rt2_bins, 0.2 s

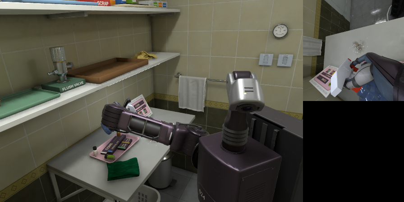R 160 -720 1042, -29 -94 -19, -48 31 -82, 58, tips 19 9 107, 22 67 109, 8 91 104, -15 95 100, -18 41 88. Base. Camera 429 375 1564, -32 -87 -37, -93 36 -4

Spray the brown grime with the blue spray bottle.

0 128 128 128 128 128 128 118 128 128 128 128 128 128 128 128 128 128 128 128 128 128 128 128 128 128
